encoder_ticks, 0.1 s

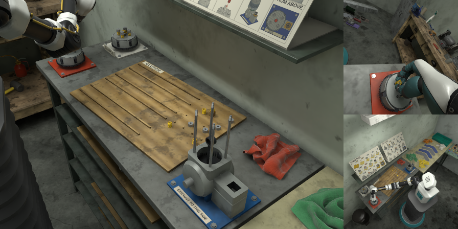R joints 39 28 62 58 -93 -72, 540 -371 94, 0 0 -100, 44 90 0, 4, tips 15 37 124, 24 56 125, 6 56 124, -10 43 56, -22 42 51. Torso joints 449. Base. Camera -834 -281 759, 73 -30 -61, -38 -93 0
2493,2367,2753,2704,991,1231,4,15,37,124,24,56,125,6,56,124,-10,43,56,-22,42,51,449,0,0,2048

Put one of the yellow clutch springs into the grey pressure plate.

2495,2362,2733,2698,1003,1216,0,15,46,120,23,52,123,6,53,122,-10,43,56,-22,42,51,449,0,0,2048
